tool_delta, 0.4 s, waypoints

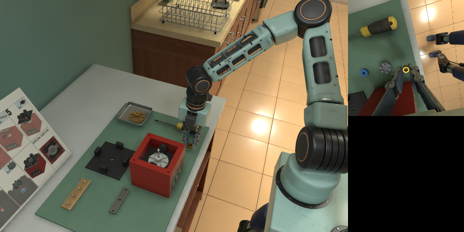R 97 777 720, -1 100 0, 93 1 -36, 17. Base. Camera 855, 3 67 74, 100 -5 0

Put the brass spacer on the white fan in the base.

R446472402499500500483
